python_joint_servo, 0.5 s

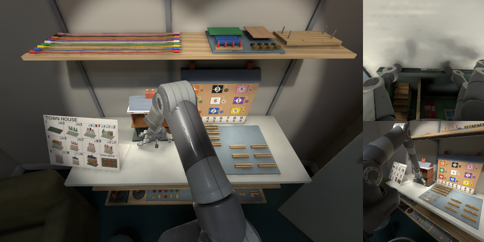R joints -4 56 5 89 -33 25 -50, 734 64 24, 28 -6 -96, 28 96 2, 110, tips 0 -68 176, 30 124 158, 0 65 179, -30 125 157. Torso joints 777. Base. Camera 17 133 889, 68 -21 -70, -30 -96 0
arm.servo_j([-0.077, 0.977, 0.082, 1.552, -0.576, 0.430, -0.866])
arm.gripper.move(0.110)
arm.move_thumb(0.000, -0.068, 0.176)
arm.move_index(0.030, 0.124, 0.158)
arm.move_middle(0.000, 0.065, 0.179)
arm.move_ring(-0.030, 0.125, 0.157)
torso.move(0.777)
base.move(0.000, 0.000, 0.000)

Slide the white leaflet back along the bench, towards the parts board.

arm.servo_j([-0.107, 0.889, 0.066, 1.680, -0.556, 0.403, -0.799])
arm.gripper.move(0.083)
arm.move_thumb(0.000, -0.056, 0.176)
arm.move_index(0.030, 0.125, 0.158)
arm.move_middle(0.000, 0.049, 0.178)
